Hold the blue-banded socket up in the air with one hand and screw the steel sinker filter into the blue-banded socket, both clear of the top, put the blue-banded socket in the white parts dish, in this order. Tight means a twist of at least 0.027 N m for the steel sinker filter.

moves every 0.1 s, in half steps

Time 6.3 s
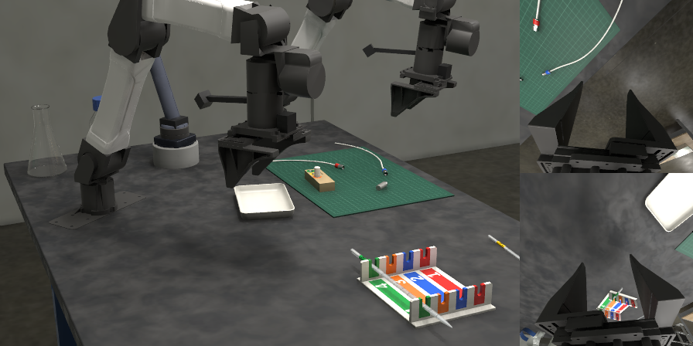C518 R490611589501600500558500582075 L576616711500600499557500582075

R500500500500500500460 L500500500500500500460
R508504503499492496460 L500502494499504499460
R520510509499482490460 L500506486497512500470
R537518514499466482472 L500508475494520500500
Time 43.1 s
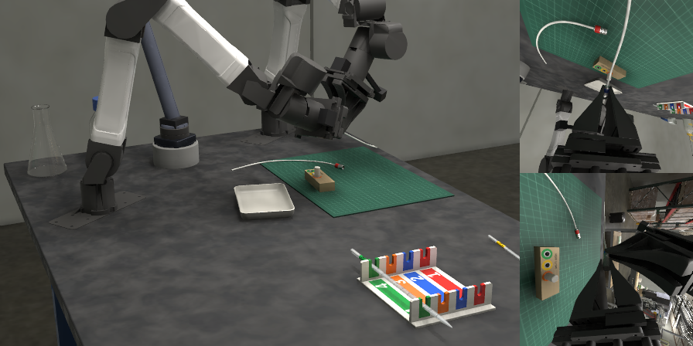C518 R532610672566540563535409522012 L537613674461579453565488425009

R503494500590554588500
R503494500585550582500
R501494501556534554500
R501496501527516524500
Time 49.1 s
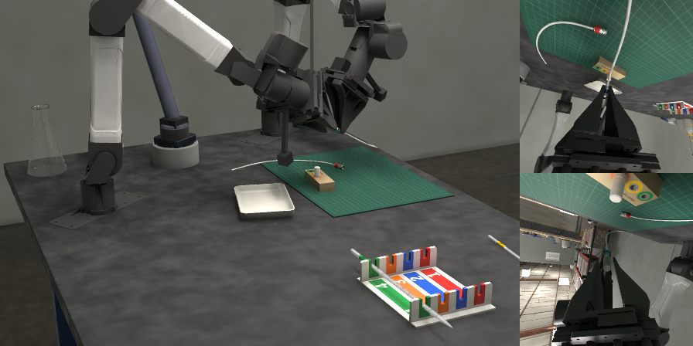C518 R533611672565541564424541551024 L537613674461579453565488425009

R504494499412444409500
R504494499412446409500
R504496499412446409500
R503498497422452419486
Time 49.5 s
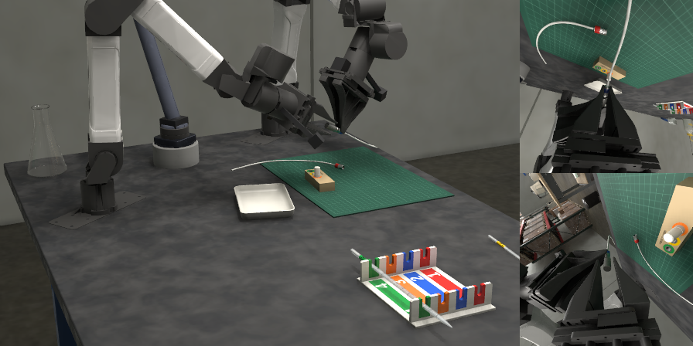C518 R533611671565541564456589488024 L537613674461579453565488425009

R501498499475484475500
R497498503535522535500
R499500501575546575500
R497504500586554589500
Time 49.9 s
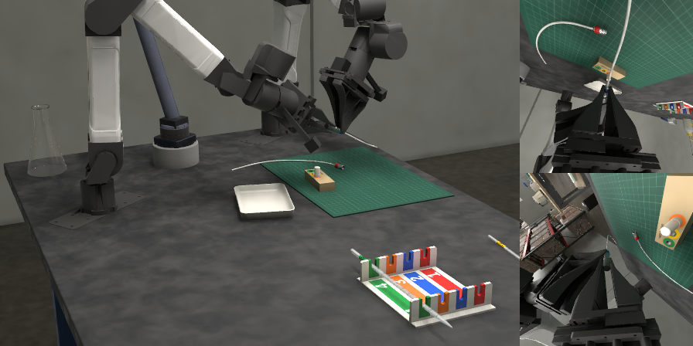C518 R533612671565541564438578513012 L537613674461579453565488425009

R496502504589556592497
R494500503590556591500
R494500503589556589500
R496498504589556589500
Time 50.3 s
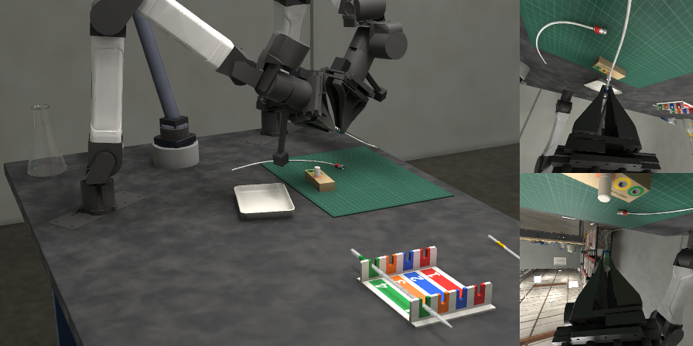C518 R533612672565540564427511568012 L537613674461579453565488425009

R496498504588554591500
R497496503589554589500
R497494503588554588500
R499494501588554588500
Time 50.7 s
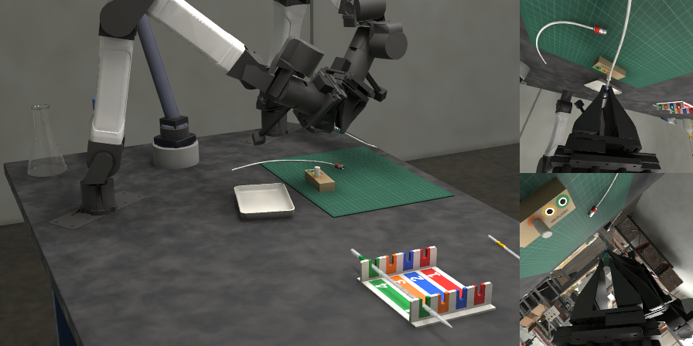C518 R532611672566540564470437571012 L537613674461579453565488425009

R499494501589554589500
R500494500590554588500
R500494500590554588500
R500494500590554588500
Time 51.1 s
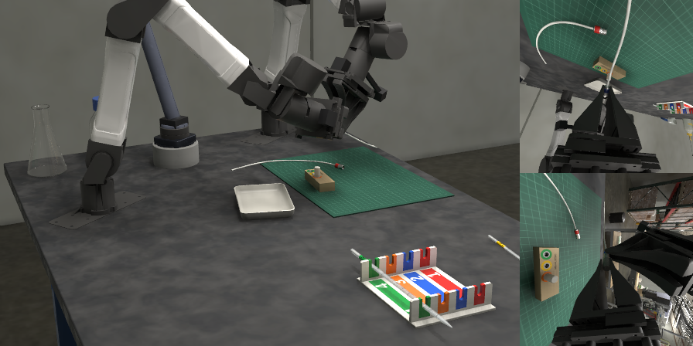C518 R532610672566540563535409522012 L537613674461579453565488425009

R501494501590554588500
R503494503583550581500
R501494501558532555500
R501496499527516524500
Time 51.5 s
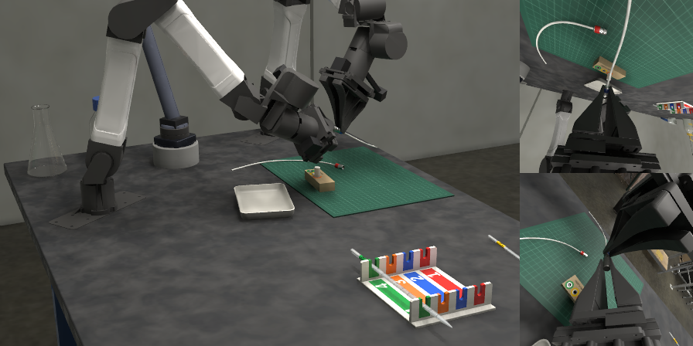C518 R533610672565541564570436469012 L537613674461579453565488425009

hold
hold
R500500500468478467512
R497500500436458436500
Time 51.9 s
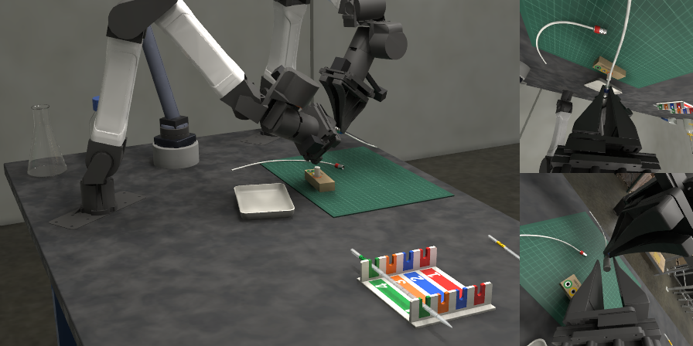C518 R533609672565540564564426481024 L537613674461579453565488425009

R496500501415446415500
R496502501412446412500
R499502501410446409500
R501502501410444409500
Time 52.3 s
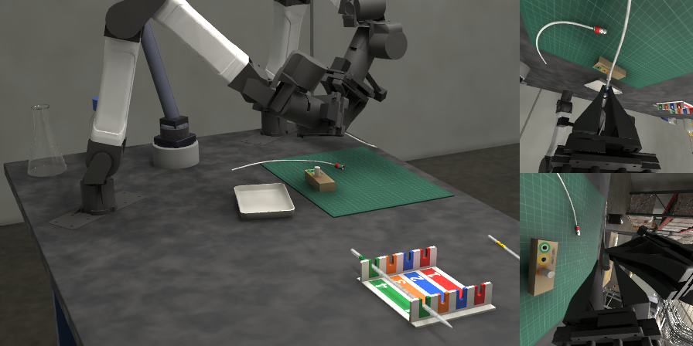C518 R532610673566540564510411545024 L537613674461579453565488425009

R503504500411444411500
R501504499411444411500
R503506497412446412500
R503504497411446411500
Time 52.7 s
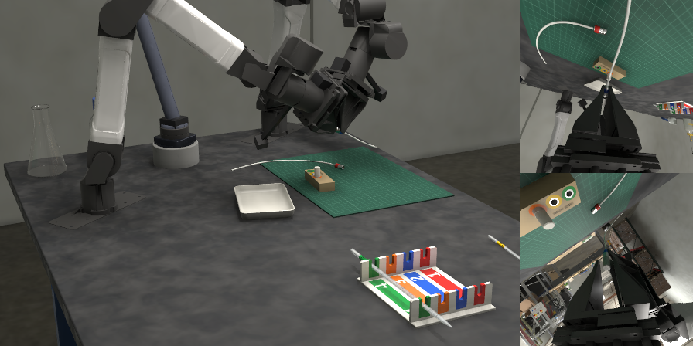C518 R533611673565540564448462577024 L537613674461579453565488425009

R503504497411446411500
R506500497411446411500
R507498499411444408500
R506496497411444408500
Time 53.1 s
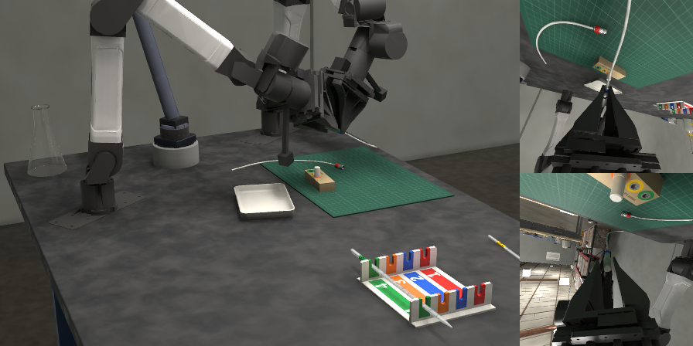C518 R533612672565540564424541551024 L537613674461579453565488425009

R506494497411444408500
R504494499412446409500
R504496499412446409500
R503498497424452421486
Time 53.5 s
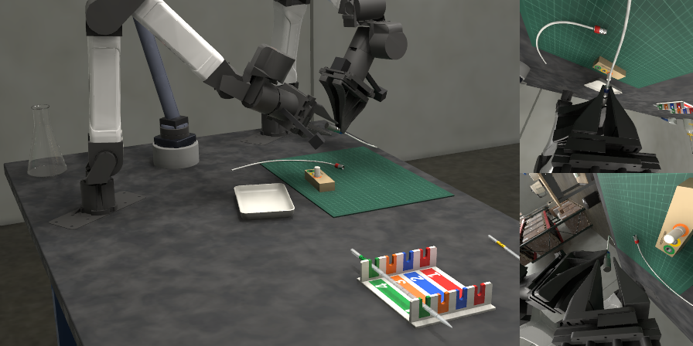C518 R534611671565540564456589488019 L537613674461579453565488425009

R501496499476484476500
R500496503535522535500
R497500503575548575497
R497504500585554588500
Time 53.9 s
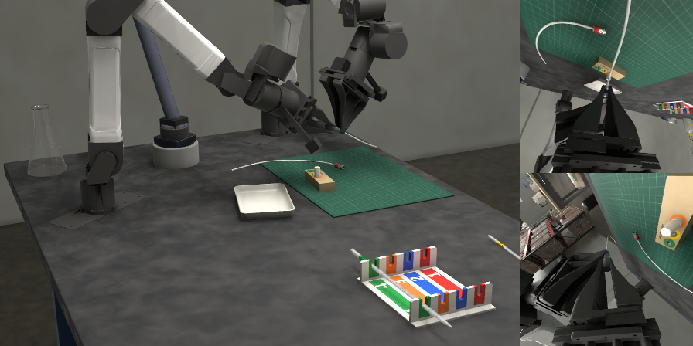C518 R534612671565541564438577514012 L537613674461579453565488425009

R496502501588556591500
R496500504589556589500
R496498504589556589500
R496498504590556591500
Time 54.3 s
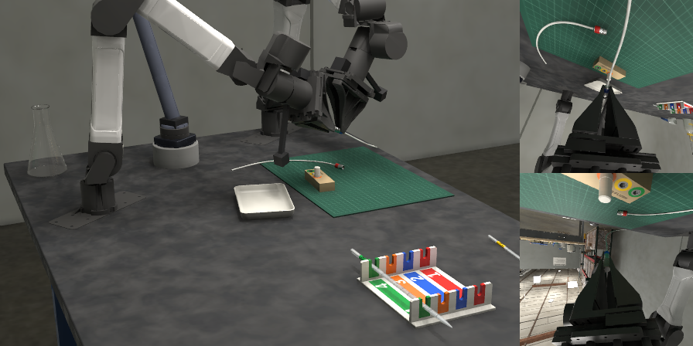C518 R533612672565541564427511567012 L537613674461579453565488425009

R496496501590556591500
R496494501589556589500
R499494501588554588500
R499494501588554588500
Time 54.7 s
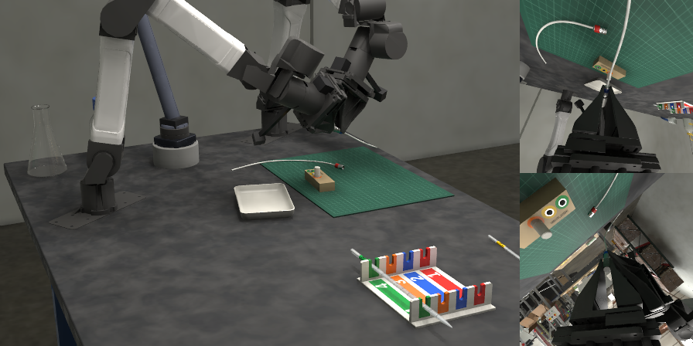C518 R532611672565540564470436571012 L537613674461579453565488425009

R500494500589554586500
R501492499590554588500
R501494499590554588500
R503494497589554589500
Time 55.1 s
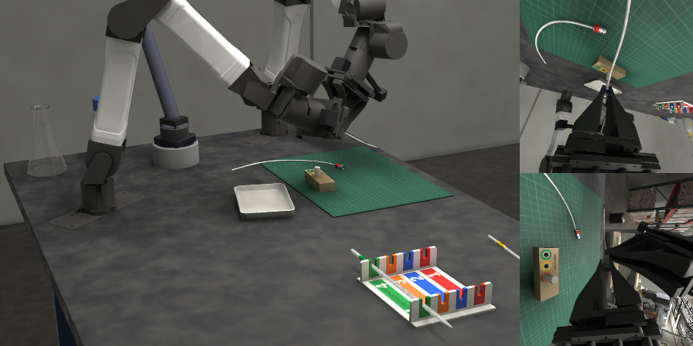C518 R533610672566540564535409522012 L537613673461579453565488425009

R503494500589554589500
R504496501583552584500
R503498500556534554500
R503498497527516524500
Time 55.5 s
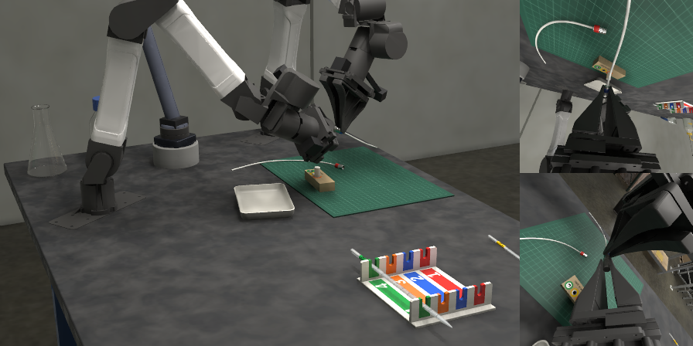C518 R533610672565540564570435469012 L537613673461579453565488425009

hold
hold
R500502500468480467512
R497502500436460436500
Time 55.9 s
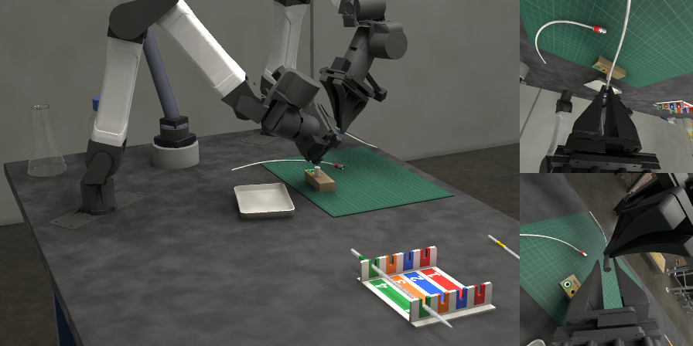C518 R533610672565540564564426481024 L537613673461579453565488425009

R497502503415446415500
R497502503412446412500
R497500500411444411500
R499500499411444411500
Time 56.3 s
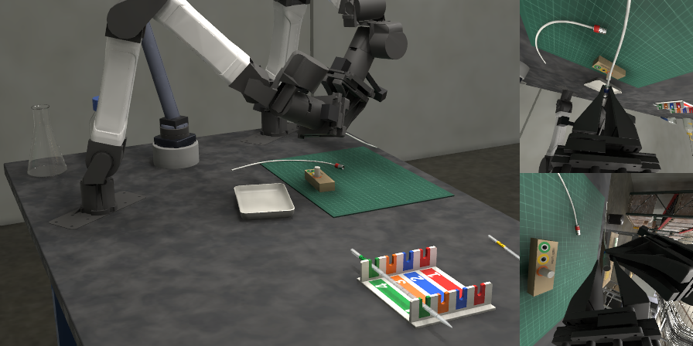C518 R532610673565540564510412545024 L537613673461579453565488425009

R500502500411444411500
R501504499411444411500
R501504499411446411500
R503504497411446411500
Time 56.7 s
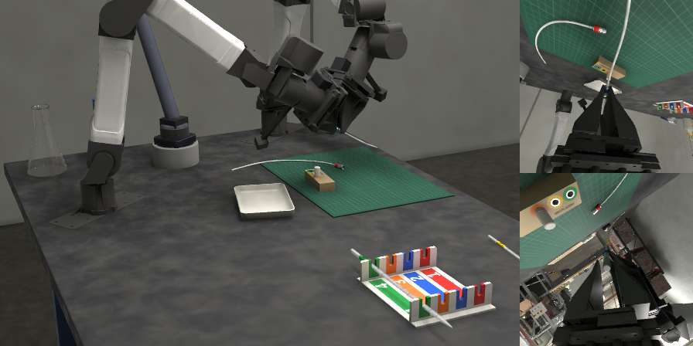C518 R532611672565540564448462577024 L537613673461579453565488425009

R503502497412446409500
R504500499412444409500
R506496497412444409500
R506496497411446408500
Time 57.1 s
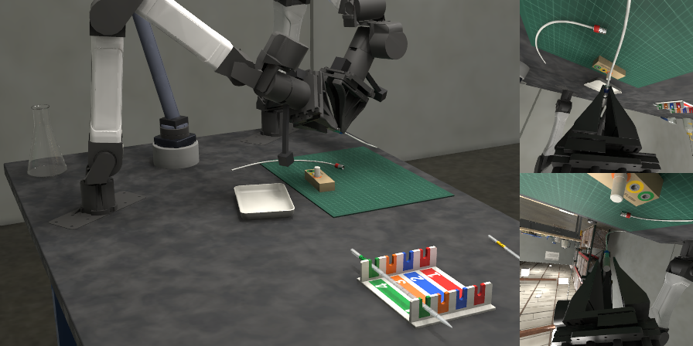C518 R533611672565540564424541551024 L537613673461579453565488425009

R507496499412446409500
R506494500412446409500
R504494499414446411500
R503496497424452421486
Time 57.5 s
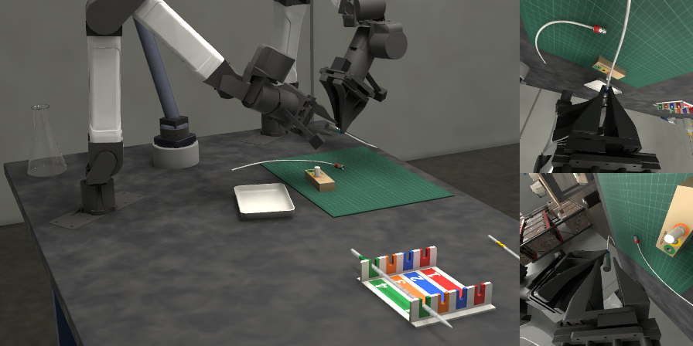C518 R534611671565540564456589489024 L537613673461579453565488425009

R500496500475484475500
R497498503535522535500
R499500501573546574497
R497504500585554588500
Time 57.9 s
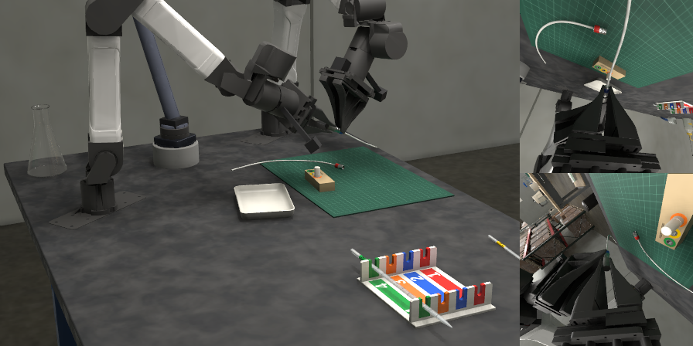C518 R533612672565541564438577514011 L537613674461579453565488425009

R496502501588556591500
R496500501589556592500
R496500501590556591500
R494498503589556589500
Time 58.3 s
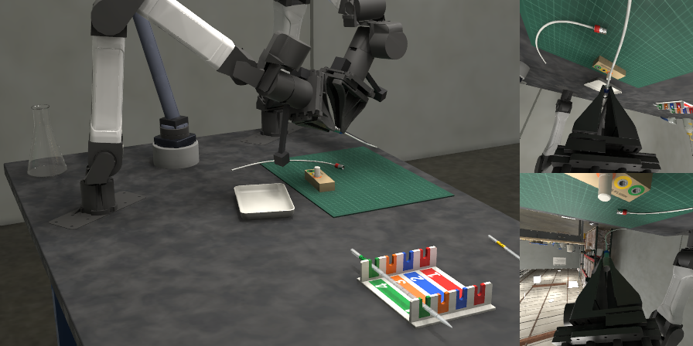C518 R533612672565540564427510567011 L537613674461579453565488425009

R496498501588556591500
R496498501588554591500
R497496503589554589500
R499496501589554589500
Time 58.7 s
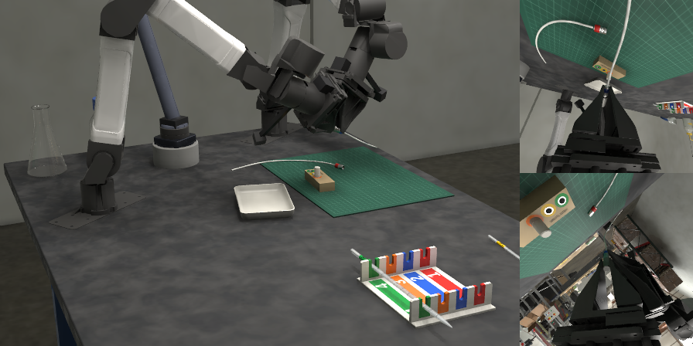C518 R533611672566540564470436571011 L537613674461579453565488425009

R499494501589554589500
R499494501589554589500
R500494500590554588500
R500494500590552588500
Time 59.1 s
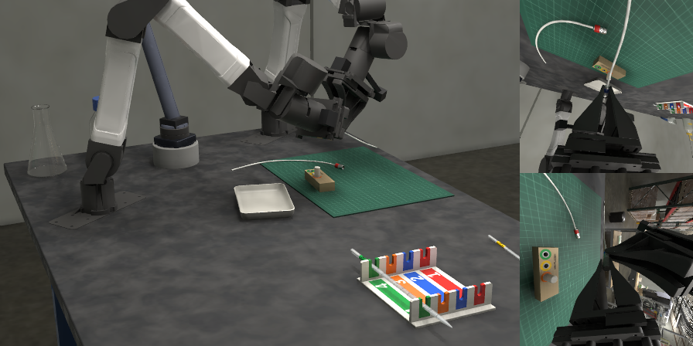C518 R533610672566541563535409522011 L537613674461579453565488425009

R501494501589552586500
R501494501585550582500
R501494501558534555500
hold
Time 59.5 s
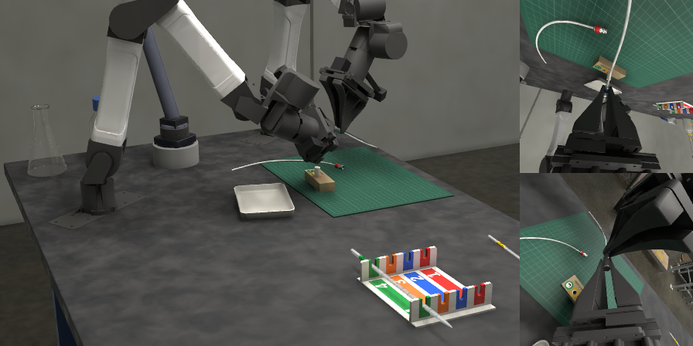C518 R533610672565541564570436469011 L537613674461579453565488425009

hold
hold
R497498500470480467512
R496500499438458435500
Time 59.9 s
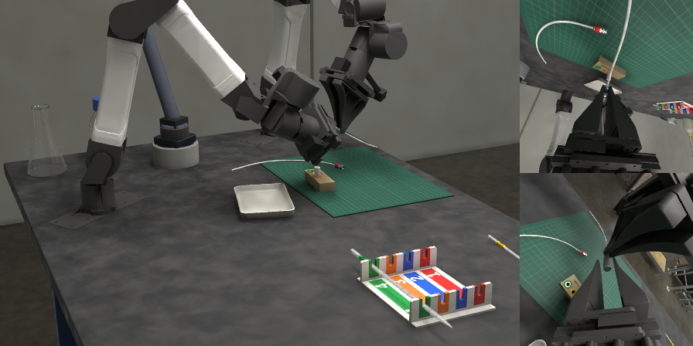C518 R533610672566540564564426481023 L537613674461579453565488425009

R496500501415446415500
R497500503411444411500
R499502501410446409500
R500502500410444409500
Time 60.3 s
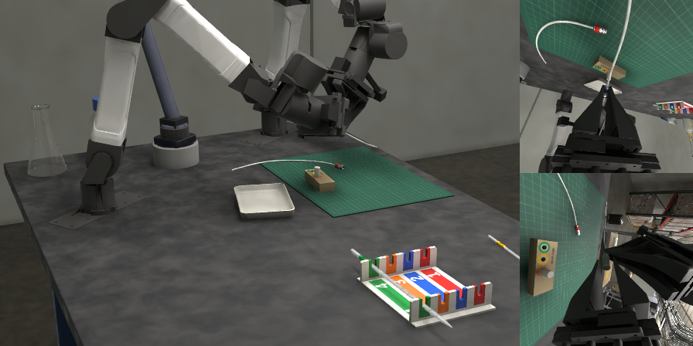C518 R532610673566540564510411545023 L537613674461579453565488425009

R501502499411444411500
R501502499411444411500
R501504499412446412500
R503504497411446411500
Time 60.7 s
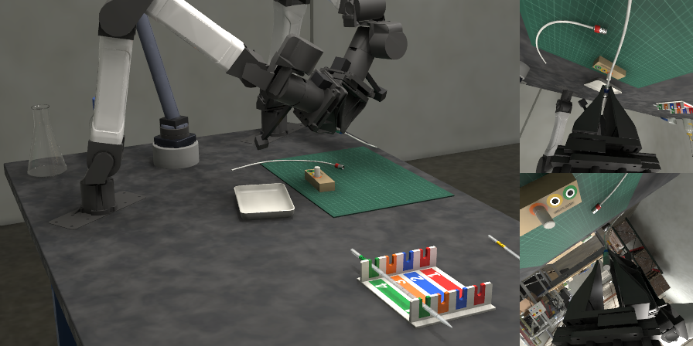C518 R533611672565540564448463577023 L537613674461579453565488425009

R503504497412446412500
R504500499411446411500
R507496499412446409500
R507496499412446409500
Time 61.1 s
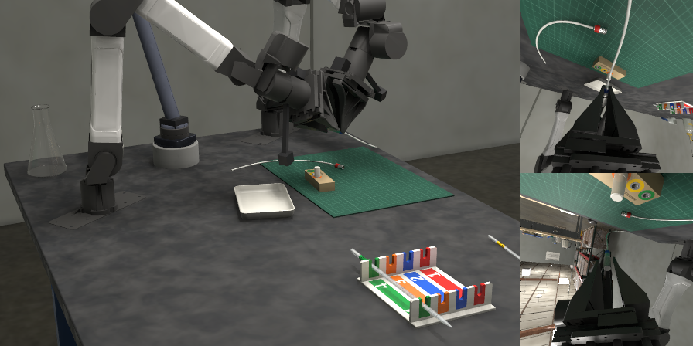C518 R533611672565540564424541551023 L537613674461579453565488425009

R507496499412444409500
R506494497411444408500
R506494497412444409500
R503498497422452419486
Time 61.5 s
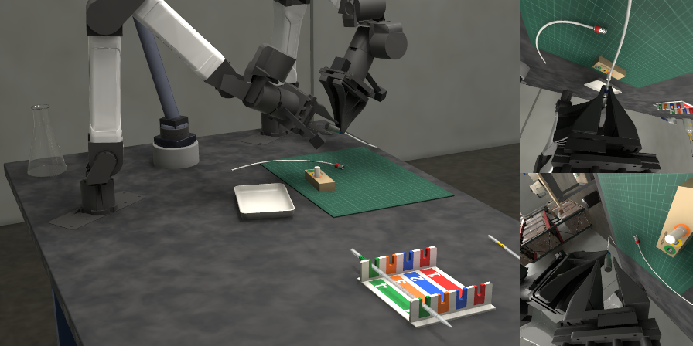C518 R534611671565541564456589488021 L537613674461579453565488425009

R500498500475486475500
R500496503534522534500
R500500500575548575500
R497504500588556588497
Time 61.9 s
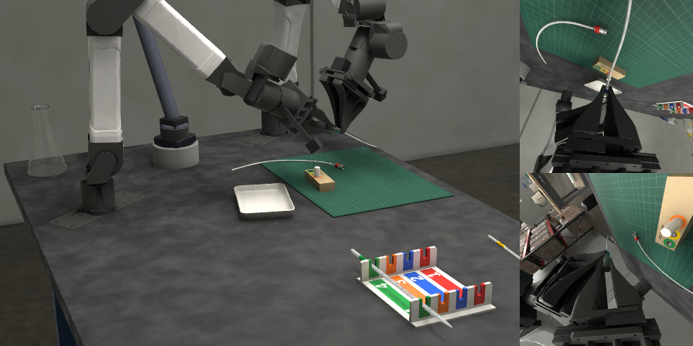C518 R534612671565541564438577514011 L537613674461579453565488425009

R497502503589556589500
R496500504589556589500
R496498504589556589500
R497496503589556589500
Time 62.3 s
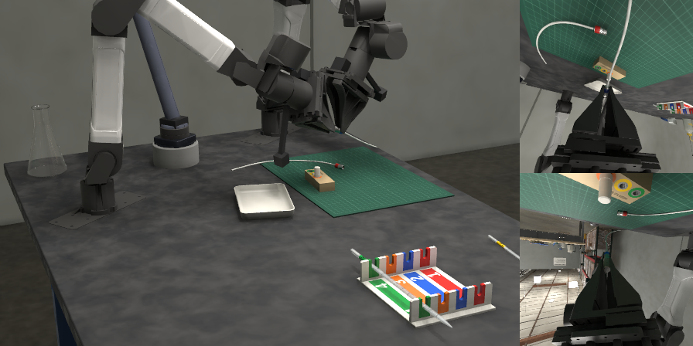C518 R533612672565541564427511568011 L537613674461579453565488425009

R497494503589556589500
R499492501589554589500
R499492501589554586500
R500492500589554586500
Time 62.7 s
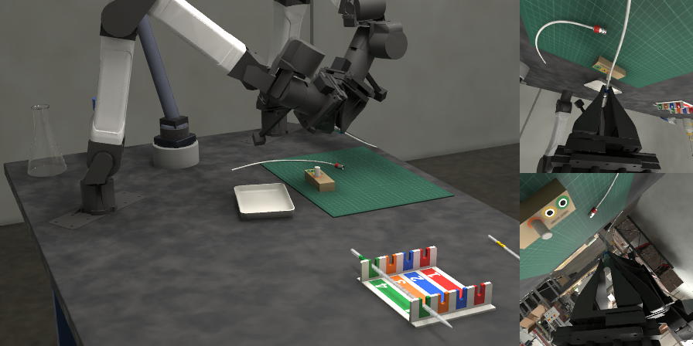C518 R532611672565541564470436571011 L537613674461579453565488425009

R501492499589554586500
R503492500589554586500
R503492500588554588500
R503492500588554588500
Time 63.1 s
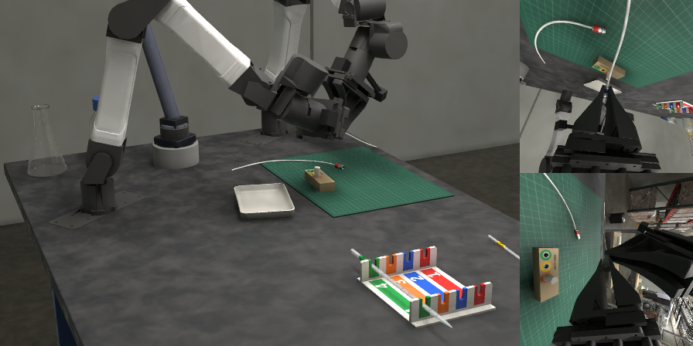C518 R533610672565541564535409522011 L537613673461579453565487425009

R503494500589554586500
R503494500583552581500
R503496500556534554500
R501498499528516525500
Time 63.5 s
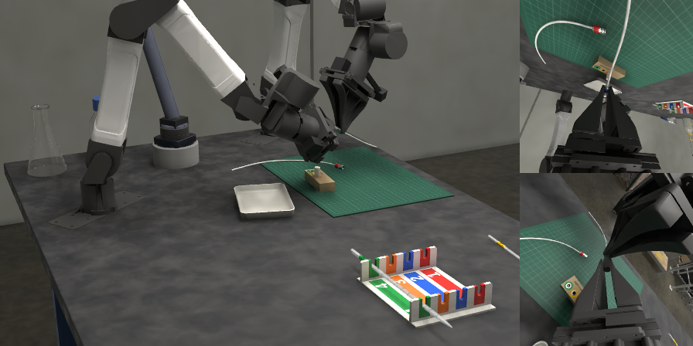C518 R533610672566540564570435469011 L537613673461579453565487425009

hold
hold
R500500500472482472512
R497502500445464445500
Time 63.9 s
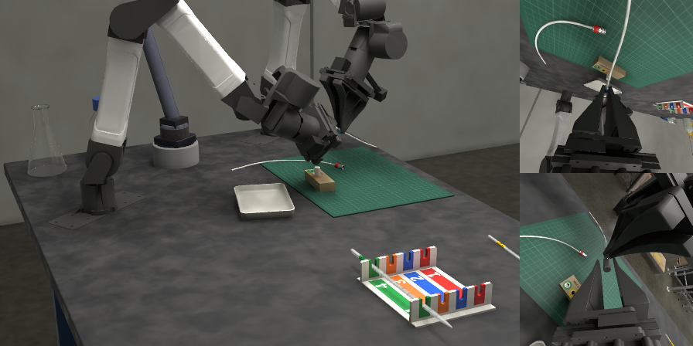C518 R533610672566540564565427479023 L537613673461579453565487425009

R497500500427454426500
R497500503422452422500
R497502503422452422500
R499502499424452424500
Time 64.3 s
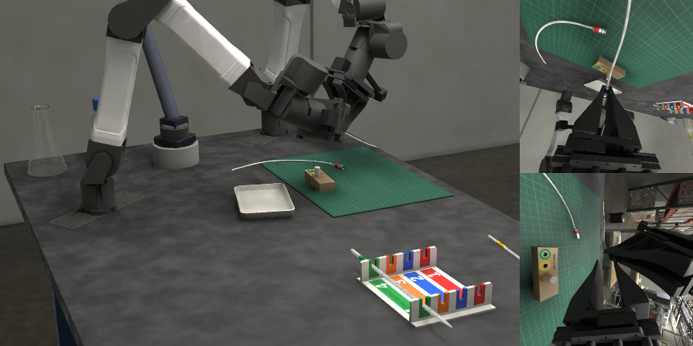C518 R533610673566540564520409536023 L537613673461579453565488425009

R500504500424452424500
R500504500422452422500
R500506500422452422500
R500504497422454422500
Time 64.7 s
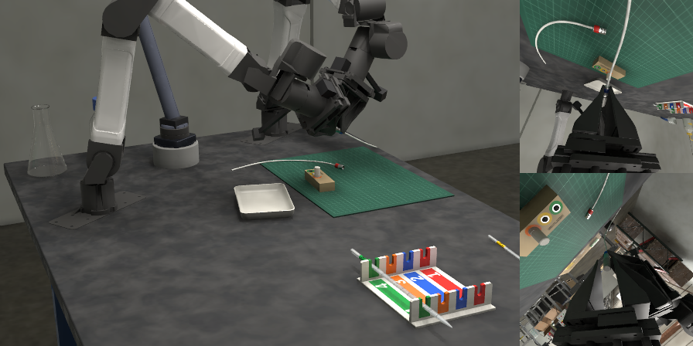C518 R533611673565540564463443573023 L537613673461579453565488425009

R504502499424454424500
R504500499422454422500
R504500499422452422500
R503500497432458432486
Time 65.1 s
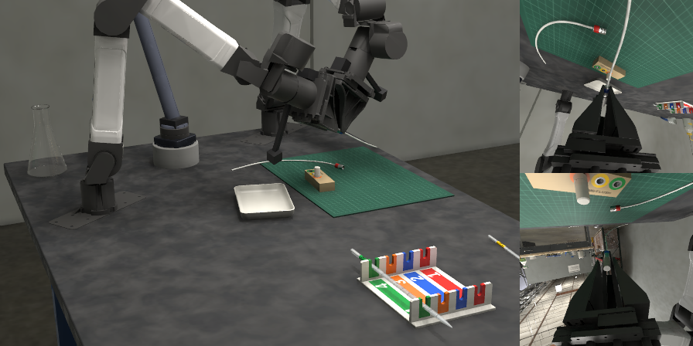C518 R533611672565540564428508569023 L537613673461579453565488425009

R501500499480488480500
R499500499532520533500
R497500500566540567500
R499498501576546576500
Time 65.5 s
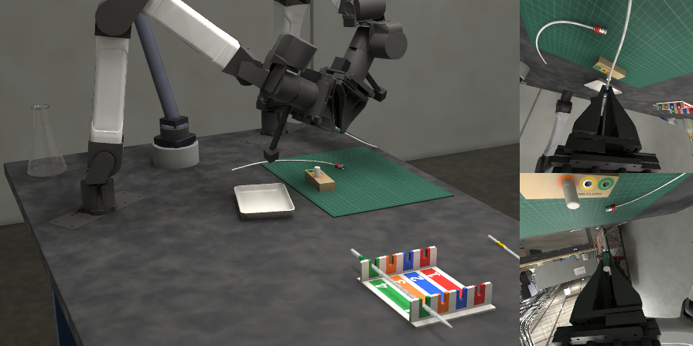C518 R533612672565540564437481575011 L537613674461579453565488425009

R499494501578548578497
R500492503576548576500
R499494501578548578500
R499494501578546578500
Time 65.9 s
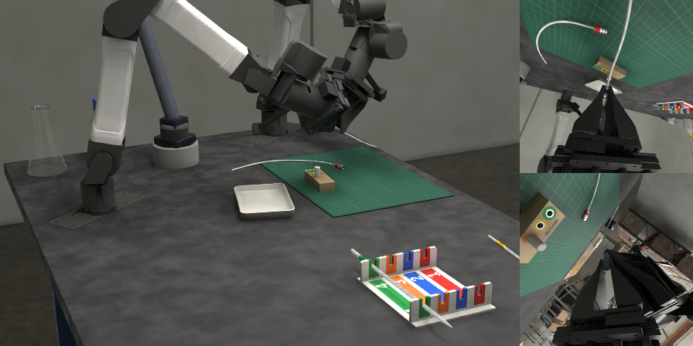C518 R533611672566540564485424564012 L537613674461579453565488425009

R500496500578546578500
R497496500579546579500
R497494500582546579500
R497494503582546579500
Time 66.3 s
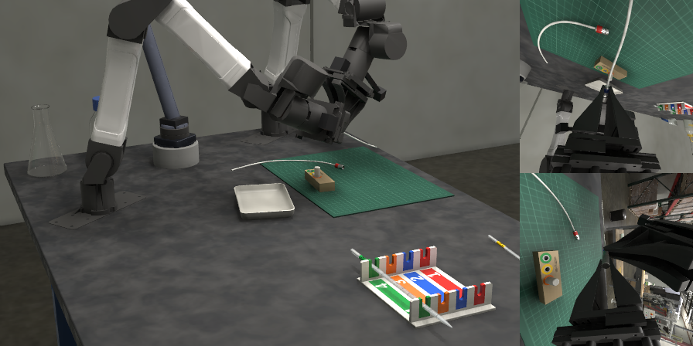C518 R533611672566541563541410515012 L536613674460579454565489425009

R499492504580546578500
R500490506576542571500
R501488504555528547500
R501486504528512520500
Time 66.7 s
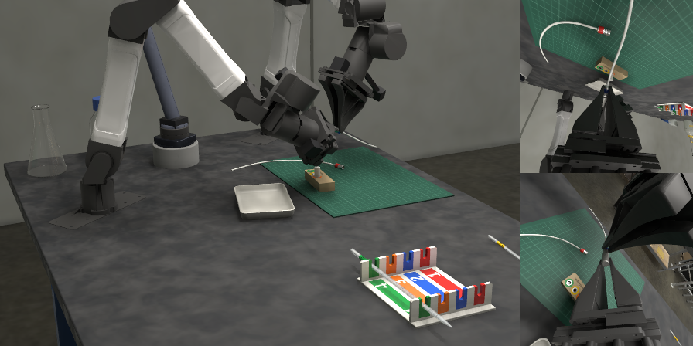C518 R533611672565543563571436469011 L536613674460579454565490425009

hold
hold
R501482504506498494521
hold
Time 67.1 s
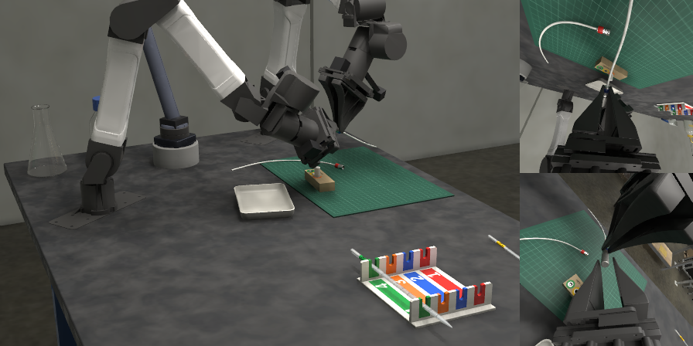C518 R533611672566541563571437468031 L536613674460579454565489425009

R501486504
hold
R496492501
R487488493
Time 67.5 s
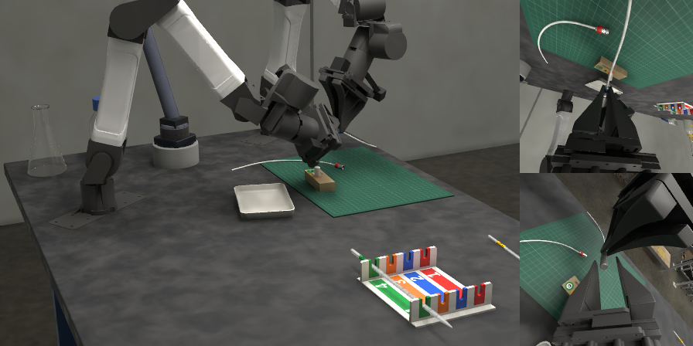C518 R533610672566540563570436468032 L536613674460579454565489425009

R477484480500498500500
R470478459497500500500
R475478438493504501500
R502488411480514503500
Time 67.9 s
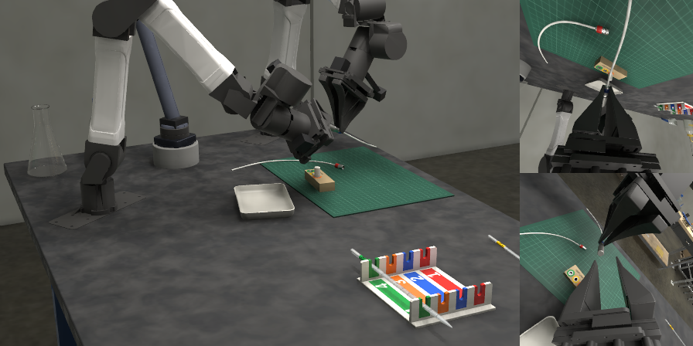C518 R529606663567542561570436468032 L536613674460579454565489425009

R531504387469524506500
R548512367459528510500 L501498487503496497500
R547518354455528514500 L499496473508492497500
R534522347453526518500 L492492446516484496500
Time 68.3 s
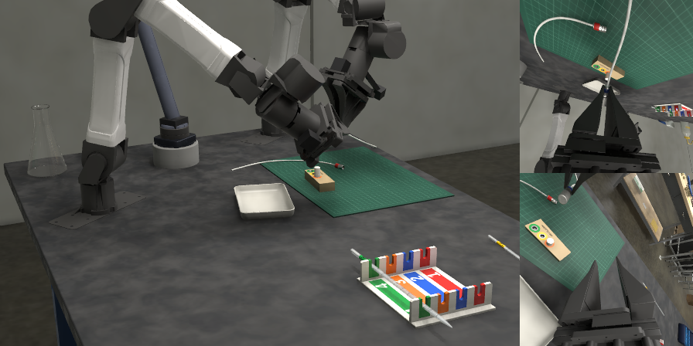C518 R537608638572560536569432474032 L536613671463581455567490427009

R519522343452524523500 L480484424520480494500
R497518344453520527500 L465480408520474494500
R478516344456516532500 L451478405520472494500
R456512346459512535500 L436482408517470494500
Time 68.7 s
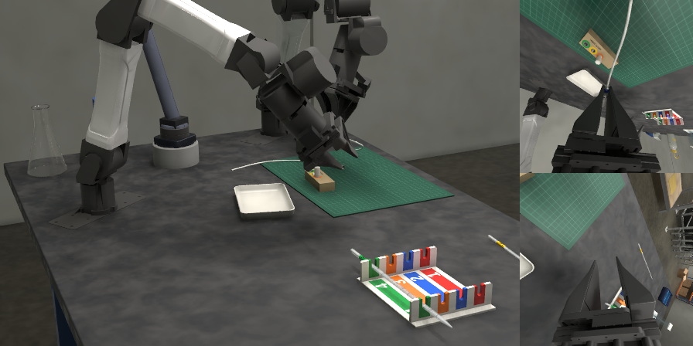C518 R536611609563578507577439483032 L529609654473587460578495437009

R441508347462510538500 L427484409514468494500
R425502354466508542500 L415488415510466493500
R413498364469506545500 L408492422506468494500
R405494382474502542500 L400496433503468497500
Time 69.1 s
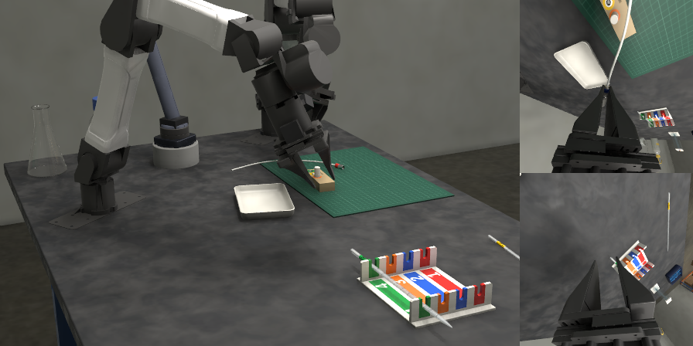C518 R522611583540590486590458491032 L513606638485590459589494454009

R407492404480500540500 L393498443501468499500
R431492436489498528500 L391504453500468497500
R459494465494498517500 L400516464499472499500
L426538474503480500500
